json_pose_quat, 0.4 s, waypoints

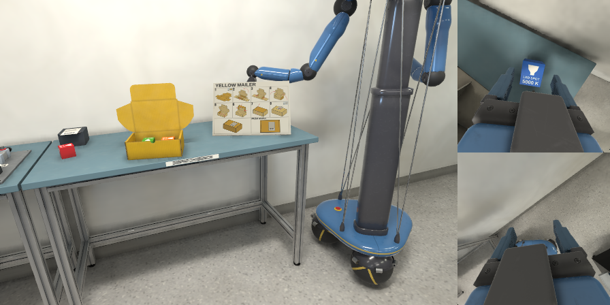R 417 -141 1022, 49 10 -87, 9 -99 -6, 78. L 156 740 942, 19 18 -97, 68 -74 0, 78. Base. Camera -1660 520 1302, 92 18 -34, 18 -98 -4
{"right": {"position": [0.417, -0.141, 1.022], "rotation": [0.042, -0.965, -0.037, -0.256], "gripper": 0.078}, "left": {"position": [0.156, 0.740, 0.942], "rotation": [0.048, -0.924, -0.360, -0.120], "gripper": 0.078}, "base": [0.000, 0.000, 0.000]}

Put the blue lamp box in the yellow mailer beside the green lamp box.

{"right": {"position": [0.417, -0.140, 1.022]}, "left": {"position": [0.154, 0.740, 0.881], "rotation": [0.048, -0.926, -0.356, -0.120]}}
